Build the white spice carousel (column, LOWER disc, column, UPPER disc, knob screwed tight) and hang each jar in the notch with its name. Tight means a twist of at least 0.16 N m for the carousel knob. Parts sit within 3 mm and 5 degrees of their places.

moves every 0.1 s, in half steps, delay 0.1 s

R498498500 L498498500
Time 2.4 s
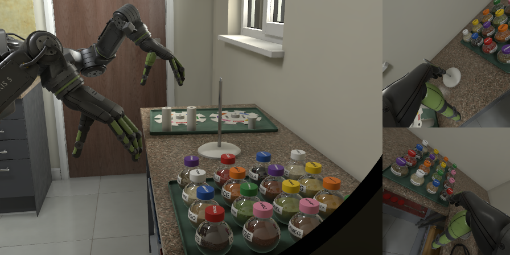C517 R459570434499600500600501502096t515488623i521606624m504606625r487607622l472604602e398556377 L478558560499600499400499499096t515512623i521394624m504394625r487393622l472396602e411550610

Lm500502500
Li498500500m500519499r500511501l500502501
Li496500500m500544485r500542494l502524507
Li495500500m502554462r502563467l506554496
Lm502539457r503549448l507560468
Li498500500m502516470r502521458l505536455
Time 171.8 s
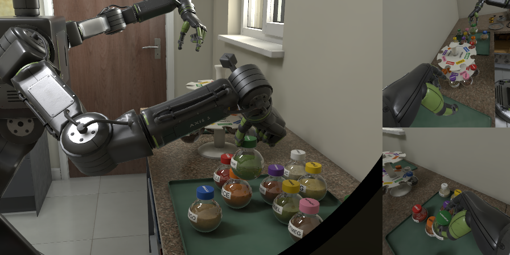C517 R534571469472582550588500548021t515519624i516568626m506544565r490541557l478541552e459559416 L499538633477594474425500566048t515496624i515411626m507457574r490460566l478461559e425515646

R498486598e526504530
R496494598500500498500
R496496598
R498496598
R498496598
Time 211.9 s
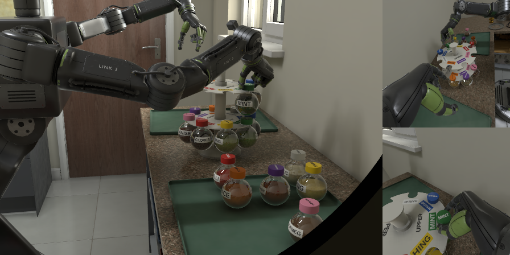C517 R547561561473582551588500547023t516520624i515572626m507545562r490543556l478542551e484546477 L499539633477594474425500566048t515496624i515411626m507457574r490460566l478461559e424515646

Rt500490500i500510500m500499503r500499502l500499501
Rt499479500i500522500m500499507r500500504l501498505
R497496496t499479500i500521500m500498507r500499504l500499504
Rt499487499m500500506r500497504l501498504
Rm500500505r500498504l501499504
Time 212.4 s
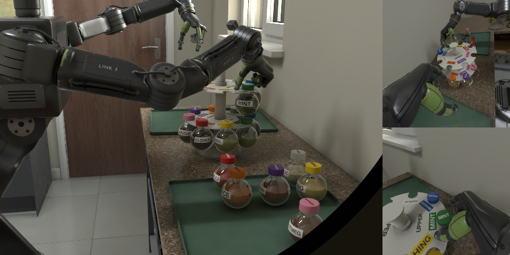C517 R547561561473582551588500547055t515499625i515595626m507543569r490542560l478540555e484546477 L499539633477594474425500566048t515496624i515411626m507457574r490460566l478461559e424515646

Rt500499500r500499505l501500504
R502492491
R511484482
R521482462500502500500l500500501
R530488440500508500500
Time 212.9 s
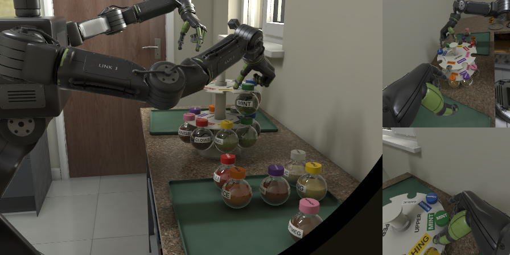C517 R550559557474582551589500547059t515496624i515597626m507543574r490540566l479539559e485544476 L499539634477594474425500566048t515496624i515411626m507457574r490460566l478461559e424515646

R533504423500514500500e503500459
R531522415500520500500e499514447
R529534413500522500500m499500501e494524446
R527538414500522500500
R527536416500524500500
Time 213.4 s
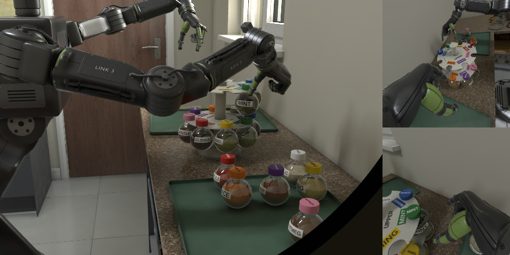C517 R559564537482582554595500532059t515496624i515597626m506543574r490540566l479539560e484548461 L499539633477594474425500566048t515496624i515411626m507457574r490460566l478461559e424515646

R527534416502524500500
R527536414500522500500
R529536413500522500500
R527536414500524500500
R527538414500524500500
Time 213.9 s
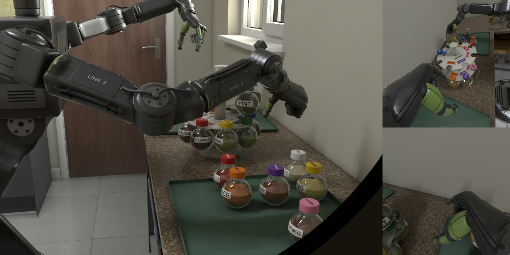C517 R569576512495582557600500508059t515496624i515597626m506543574r490540566l479539560e480555449 L499539633477594474425500566048t515496624i515411626m507457574r490460566l478461559e424515646

R527536416500522498500
R527536416500522500500
R528534418500524500500
R526534422500522500500e493500485
R519530438500516498500
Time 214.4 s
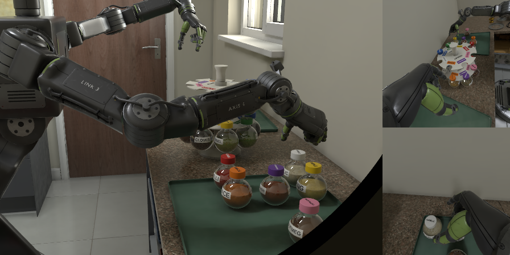C517 R577585491507582557599500488059t515496624i515597626m506543574r490540566l479539560e477557443 L499539633477594474425500566048t515496624i515411626m507457574r490460566l478461559e424515646

R510526464500510498500
R503520483
R499508496500502500500
hold
hold
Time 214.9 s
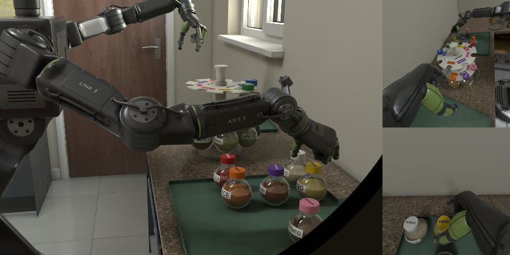C517 R579591484511582556598500481059t515496624i515597626m506543574r490540566l479539560e476558442 L499539633477594474425500566048t515496624i515411626m507457574r490460566l478461559e424515646

hold
hold
R497514496t500506500i500495500
R495528495t500512500i500489500
R495534495t500511500i500490500
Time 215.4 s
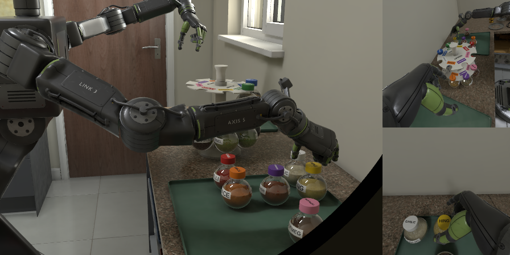C517 R579594484511582556598500481050t515503625i515591626m506543574r490540566l479539560e476559442 L499539633477594474425500566048t515496624i515411626m507457574r490460566l478461559e424515646

R497528494t500511500i500490500
R495516497t500511500i500490500
Rt500510500i500490500
R498496498t500509500i500488500
Rt500509500i500487500
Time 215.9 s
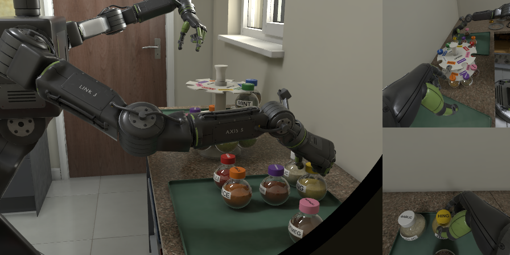C517 R579598483511582556598500481025t515519625i515575626m506543574r490540566l479539560e475561443 L499539633477594474425500566048t515496624i515411626m507457574r490460566l478461559e424515646

Rt500509500
Rt500502499i500495498
Rt501509497i502488496m501500498r500500498l500500498
Rt502517495i503481494m501500497r500500497
Rt502521495i503481495m500500497r500500497l501500497
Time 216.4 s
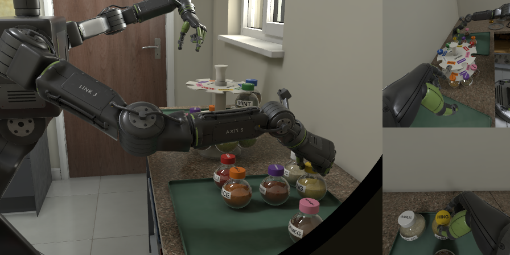C517 R579598483511582556598500481021t515520624i516569625m507543573r490540564l479539558e475561443 L499539633477594474425500566048t515496624i515411626m507457574r490460566l478461559e424515646

Ri502481495m500500497r500500497
Rm500500497r500500497l501501498
R498496500m500500497r500500497l501500498
Rm500500497r500500497l500500498
hold
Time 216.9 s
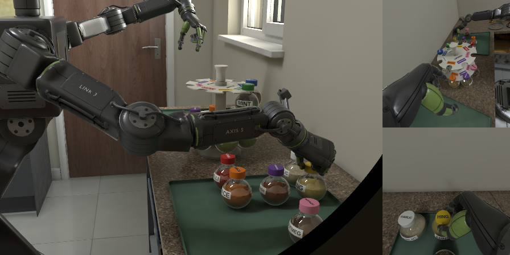C517 R579598484511582556598500481021t515521624i515569625m506543567r490540559l479540554e475561443 L499539633477594474425500566048t515496624i515411626m507457574r490460566l478461559e424515646

Rm500500497r500501497l500500498
hold
R498486498500498500500m500500497l500501498
R498470498500494500500
R494448499500490500500m500501498r499501499l500501499
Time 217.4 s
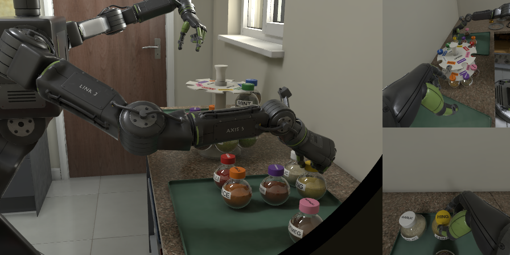C517 R579595484510582556599500483021t515521624i515569625m507543564r490541557l479540552e476560443 L499539633477594474425500566048t515496624i515411626m507457574r490460566l478461559e424515646

R491428504500484500500
R481416518500480500500
R467418532500478500500m500501500r500502499l500501499
R454432547500478500500
R443448557502478502500e498492490
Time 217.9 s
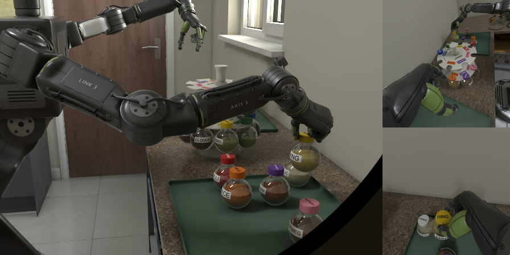C517 R572576491500582557600499502021t515521624i515569625m506545563r490543556l478542551e477554440 L499538633477594474425500566048t515496624i515411626m507457574r490460566l478461559e424515646

R439462564502478502500
R435468567500480500500
R433474569500480500500
R435474569500480502500
R435474569502480502500
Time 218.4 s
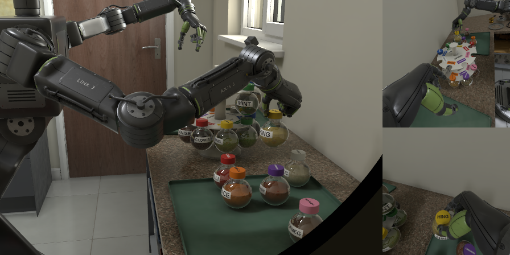C517 R555568510488582556598500521021t515521624i515569625m506545563r490543555l478542551e476555439 L499539633477594474425500566048t515496624i515411626m507457574r490460566l478461559e424515646

R435474569502480500500
R435474569500480500500
R436472571500480500500
R442476572500480500500
R450480570500480500500e515492536
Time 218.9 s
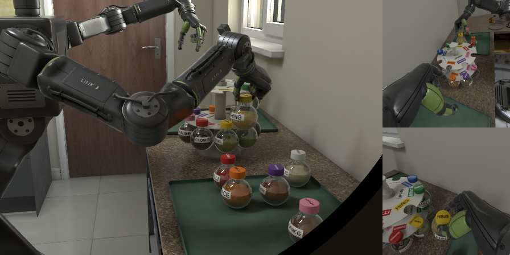C517 R537561530478582552592500539021t515521624i515569625m506545563r490543555l478542551e478556445 L499539633477594474425500566048t515496624i515411626m507457574r490460566l478461559e424515646

R461484562500484502500e514490534
R478490545502488502500
R491496526
hold
hold
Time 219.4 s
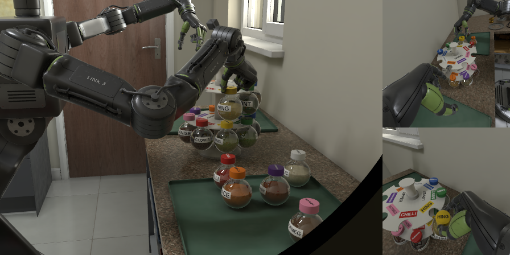C517 R532559541473582551588500547021t515521624i515569625m506545563r490543555l478542551e481554452 L499539633477594474425500566048t515496624i515411626m507457574r490460566l478461559e425515646

hold
hold
hold
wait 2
R499498496
hold
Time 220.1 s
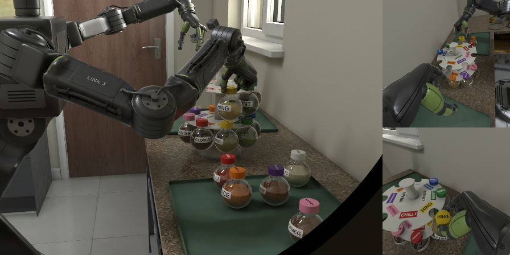C517 R532560541473582551588500547021t515521624i515569625m506545563r490543555l478542551e481554451 L499539633477594474425500566048t515496624i515411626m507457574r490460566l478461559e425515646

hold
R498498498
R498498500
R496498511
R496498523500498498500
R495498529
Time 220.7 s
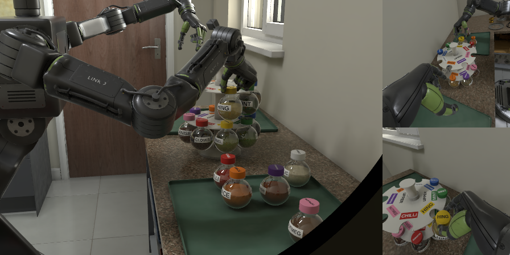C517 R532560544473582551588500547021t515521624i515569625m506545563r490543555l478542551e481554454 L499539633477594474425500566048t515496624i515411626m507457574r490460566l478461559e425515646

R496498531
R501498528
R515498524
R536496520
R551496521500502500500
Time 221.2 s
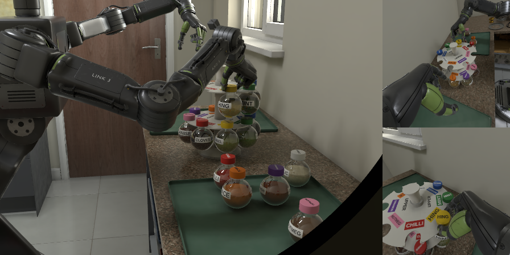C517 R536560552473582550588500548022t515520624i515569625m506545563r490543555l478542551e483552462 L499538633477594474425500566048t515496624i515411626m507457574r490460566l478461559e425515646

R554496529
R549496536
R536496532500500498500
R522496522
R507498507
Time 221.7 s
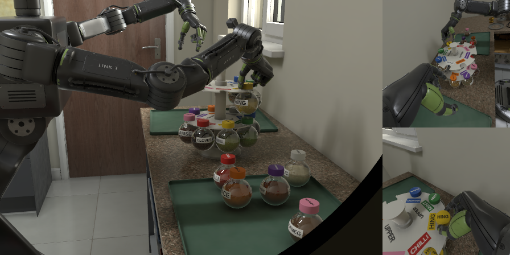C517 R548560560472582550588500548022t515520624i515569625m506545563r490543555l478542551e485544477 L499539634477594474425500566048t515496624i515411626m507457574r490460566l478461559e424515646

R497500496
R495504495
R497502496
hold
R498500498
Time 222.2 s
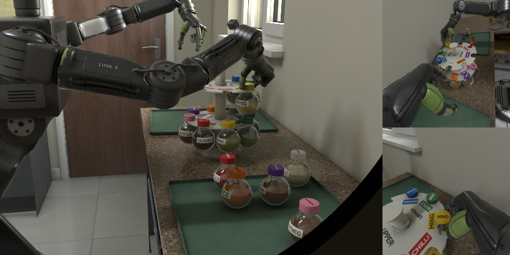C517 R548561560473582550588500547021t515521624i515569625m506545563r490543555l478542551e485545476 L499538633477594474425500566048t515496624i515411626m507457574r490460566l478461559e424515646

hold
hold
Rt501516497i502486497
Rt500505499i500495499
Rt500499500i500501500
Rt500496500i500503500
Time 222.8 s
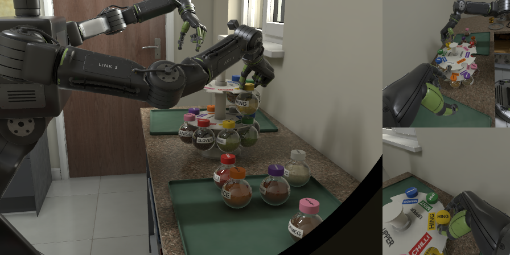C517 R548561560473582550588500547023t515520624i515570625m506545563r490543555l478542551e485545477 L499539633477594474425500566048t515496624i515411626m507457574r490460566l478461559e424515646

R497496496t500495500i501504500
Rt500483500i501518500m500499505r500498504l500498504
Rt500478500i500525500m500499506l500499503
Rt500484500m500500506r500498507l501498505
Rm500500506r500500504l501499503
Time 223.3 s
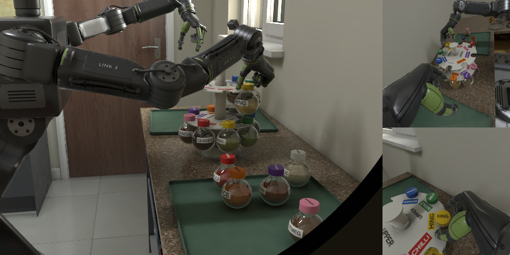C517 R548561560473582550588500547057t515498624i515596626m506544569r490541560l478540554e485545476 L499539633477594474425500566048t515496624i515411626m507457574r490460566l478461559e424515646

Rm500499505r500500502
R499496496r500500502l500500502
R507488484m500500502
R513480469r500500502l500500502
R506492442r500500502
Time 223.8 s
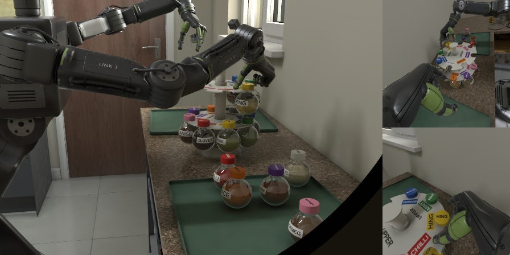C517 R549559558473582550588500547059t515496624i515598626m506544574r490541564l478539558e485543475 L499539633477594474425500566048t515496624i515411626m507457574r490460566l478461559e424515646

R492512420l501500501
R476532411l501500501e489542417
R462542413500498502500
R456548415
R456548417
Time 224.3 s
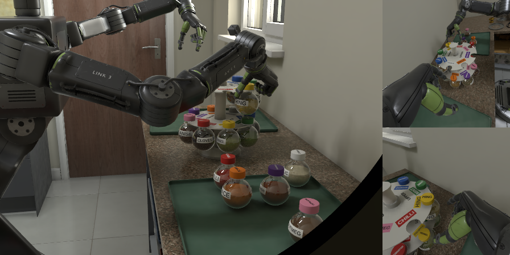C517 R544566537473582550588500548059t515496624i515598626m506544574r490541566l479539559e481555453 L499538633477594474425500566048t515496624i515411626m507457574r490460566l478461559e424515646

R458550414502498500500
R458548414
R458548414500498502500
R460548414
R461548418
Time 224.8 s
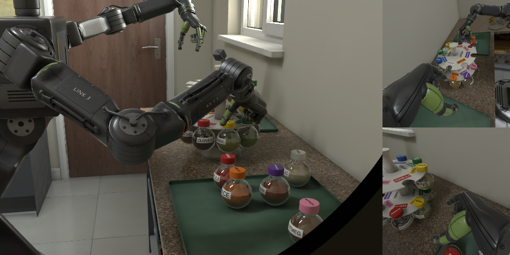C517 R533580514473582550588500548059t515496624i515598626m506544574r490541566l479539559e467565431 L499538633477594474425500566048t515496624i515411626m507457574r490460566l478461559e424515646

R462544426
R474538448500498502500
R487532472
R494518489
hold
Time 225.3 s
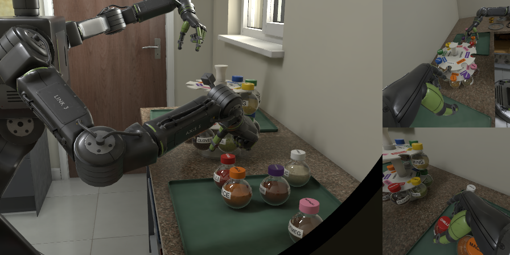C517 R526591500472582550587500549059t515496624i515598626m506544574r490541566l479539559e458568422 L499538633477594474425500566048t515496624i515411626m507457574r490460566l478461559e425515646

hold
R498498498
R498500498t500506500i500495500
R500512498t500512500i500489500
R500526500t500512500i500489500
R500532500t500511500i500490500
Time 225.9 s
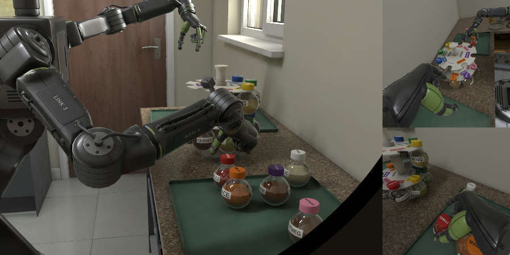C517 R527593500472582550587500549047t515505624i515589626m506544574r490541566l479539559e458569422 L499538633477594474425500566048t515496624i515411626m507457574r490460566l478461559e425515646

R500528498t500511500i500489500
R500516498t500510500i500489500
Rt500509500i500488500
Rt500509500i500487500
Rt500509500i500494500
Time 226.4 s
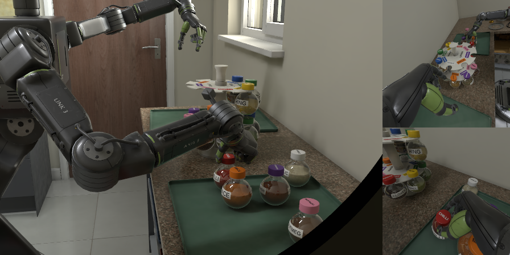C517 R527598500472582550587500549022t515520625i515572626m507544574r490541566l479539559e457571423 L499539633477594474425500566048t515496624i515411626m507457574r490460566l478461559e425515646

Rt500502499i501495498
Rt501509497i502488496m500500497r500500498l500500498
Rt501517495i503480494r500500497
Rt501520495m500500497r500500497l501500497
R500494498t502520495i502481495m500500497r500500497
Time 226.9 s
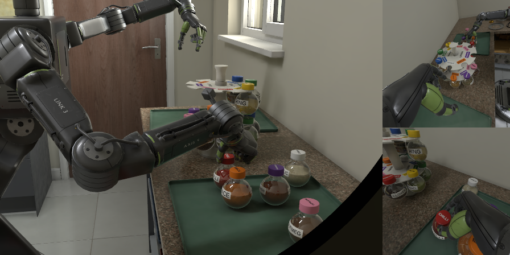C517 R527598500472582550587500549021t515520624i516569625m507544572r490541563l479539557e457571423 L499539633477594474425500566048t515496624i515411626m507457574r490460566l478461559e425515646

R498480500m500500497r500500497l501501498
R499464504m500500497r500500497l500500498
R501444518t502519496m500500497r500500497l500500498
R505430538
R508428555m500500497r500501497l500501498
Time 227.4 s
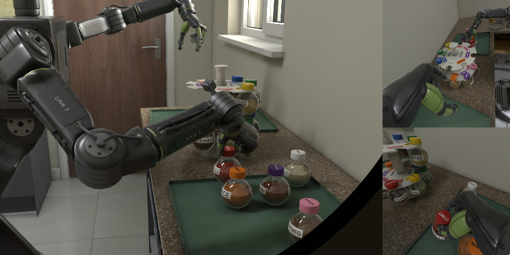C517 R527589503472582550587500549021t515521624i515570625m507544567r490541559l479540554e461568425 L499538633477594474425500566048t515496624i515411626m507457574r490460566l478461559e425515646

R510432565500502498500
R509434572m500500497l500501498
R507434572e546472551
R509434570m500501498r499501499l500501499e544468553
R509436570500502500500e543466559
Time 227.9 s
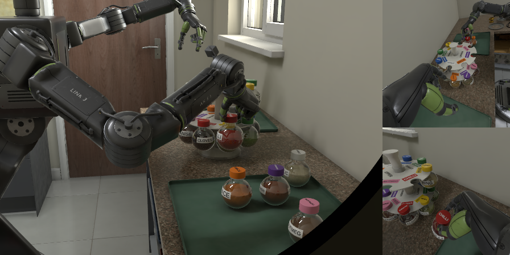C517 R531570524472582550588500548021t516521624i515569625m507544563r490542557l478541551e473561438 L499539633477594474425500566048t515496624i515411626m507457574r490460566l478461559e425515646

R507442570
R504450566
R499468551
R496484533502502498500
R497494515
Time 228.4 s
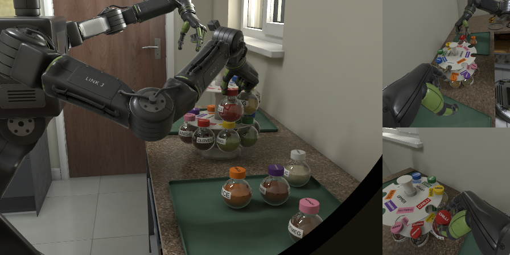C517 R532560539473582550588500548021t516521624i515569625m507545562r490542556l478542551e480555451 L499539634477594474425500566048t515496624i515411626m507457574r490460566l478461559e424515646

hold
hold
hold
R494496511
R493496526
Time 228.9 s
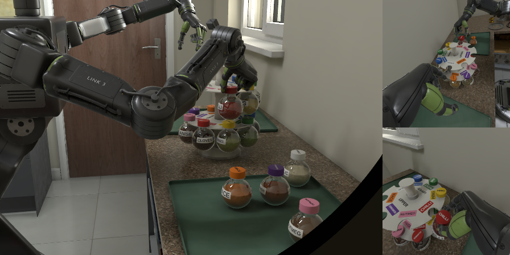C517 R532559541473582551588500547021t516521624i515569625m507545562r490542556l478542551e481555452 L499538633477594474425500566048t515496624i515411626m507457574r490460566l478461559e424515646

R492496532
R496496531
R503496528
R515496524t500520496r500501499
R535498522
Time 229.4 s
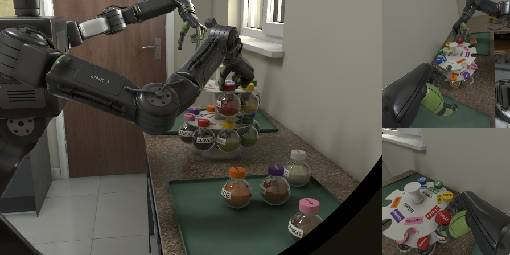C517 R532559550473582551588500547021t516520624i515569625m507545562r490542556l478542551e482553460 L499539633477594474425500566048t515496624i515411626m507457574r490460566l478461559e424515646

R553498523
R556498528
R551496533500500498500
R538496532
R523496524
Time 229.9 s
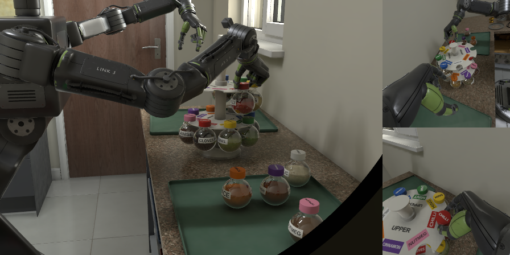C517 R546559558473582550588500548021t514520624i515569625m507545562r490543556l478542551e485545475 L499539633477594474425500566048t515496624i515411626m507457574r490460566l478461559e424515646

R508498509
R498500498
R495502495
R497502496
R497500496t503520495
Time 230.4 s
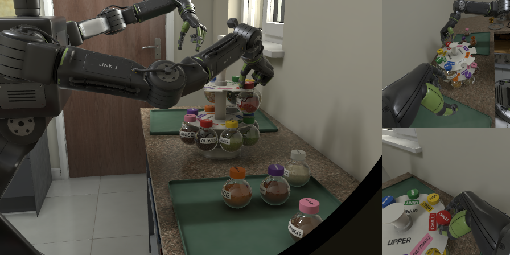C517 R547560561473582551588499547021t514521624i515569625m507545562r490543556l478542551e484545477 L499538633477594474425500566048t515496624i515411626m507457574r490460566l478461559e424515646

hold
hold
hold
hold
hold
hold
